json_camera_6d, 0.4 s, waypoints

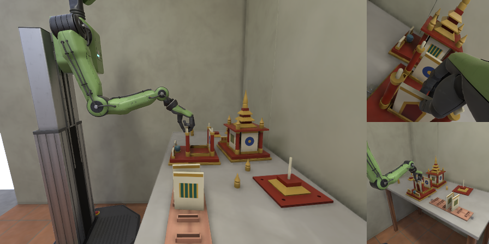R 16 40 858, 8 96 27, 100 -8 0, 4, tips 15 37 124, 23 56 126, 6 56 125, -10 40 66. Base. Camera 354, -3 -98 -19
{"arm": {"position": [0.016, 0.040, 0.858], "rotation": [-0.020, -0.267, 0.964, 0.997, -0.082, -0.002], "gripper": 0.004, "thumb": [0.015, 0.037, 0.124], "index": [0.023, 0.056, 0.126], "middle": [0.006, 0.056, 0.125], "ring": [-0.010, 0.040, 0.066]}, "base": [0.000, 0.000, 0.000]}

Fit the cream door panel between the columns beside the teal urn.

{"arm": {"position": [0.018, 0.028, 0.856], "rotation": [-0.020, -0.266, 0.964, 0.997, -0.078, -0.001], "gripper": 0.000, "thumb": [0.016, 0.044, 0.122], "index": [0.023, 0.052, 0.124], "middle": [0.006, 0.052, 0.124], "ring": [-0.010, 0.040, 0.063]}, "base": [0.000, 0.000, 0.000]}
